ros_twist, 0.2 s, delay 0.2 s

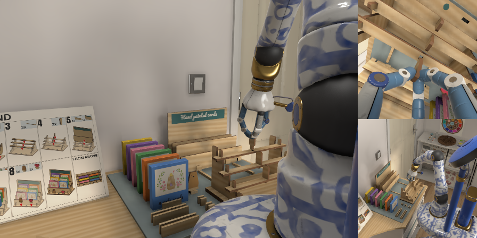R 439 -231 186, 24 -7 -97, 1 100 -7, 3, tips 0 -11 146, 6 6 144, -6 6 144. Base. Camera -114 326 382, 86 -47 -19, -48 -88 -1

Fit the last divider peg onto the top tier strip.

twist: {linear: {x: 0.002, y: -0.002, z: -0.021}, angular: {x: 0.00, y: 0.00, z: 0.00}}
gripper: {position: 0.000}
thumb: {thumb_x: 0.000, thumb_y: 0.000, thumb_z: 0.000}
index: {index_x: 0.000, index_y: 0.000, index_z: 0.000}
middle: {middle_x: 0.000, middle_y: 0.000, middle_z: 0.000}
cmd_vel: {linear: {x: 0.000, y: 0.000}, angular: {z: 0.00}}
